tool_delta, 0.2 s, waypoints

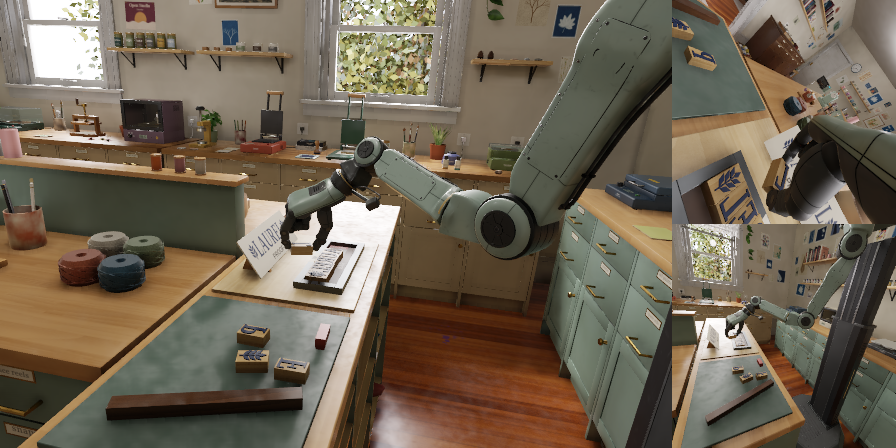R -65 352 930, -16 95 28, -97 -10 -20, 28, tips 20 23 149, 20 86 150, 8 54 76, -13 52 67. Base. Camera 1305, 1 31 95, 100 -4 0

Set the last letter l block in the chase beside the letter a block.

R461463511508497515485t501517497i501484497m500500500r500500500 B500500500
